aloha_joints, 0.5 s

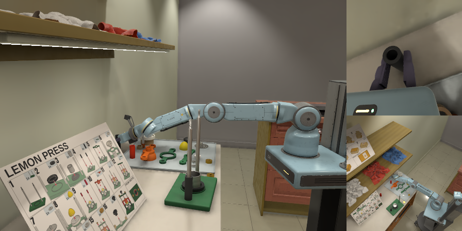R joints 13 85 13 28 95 -22 91, 926 -209 58, 81 -41 -42, -46 -89 -1, 25. Torso joints 595. Base. Camera 733 1178 495, -6 -97 -22, -100 6 1
[0.229, 1.480, 0.219, 0.487, 1.663, -0.378, 1.583, 0.35, 0.595, 0.000, 0.000, 0.000]

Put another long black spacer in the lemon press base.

[0.222, 1.370, 0.160, 0.637, 1.582, -0.352, 1.714, 0.26, 0.596, 0.000, 0.000, 0.000]
